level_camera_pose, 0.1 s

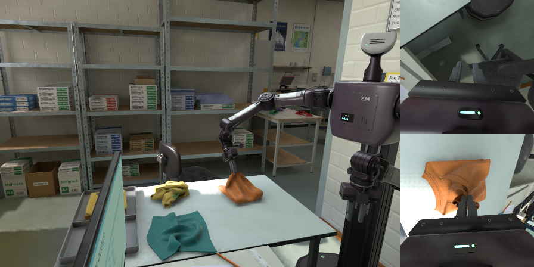R 204 552 1348, 23 81 -54, 33 -59 -74, 3. L 557 499 802, 0 100 0, 96 0 -27, 26. Base. Camera 662, 0 24 97, 100 -2 0
R551638587523581446533441426003 L639625451500600500596500473026 B500500500

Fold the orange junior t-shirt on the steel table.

R551634586522584450534446423005
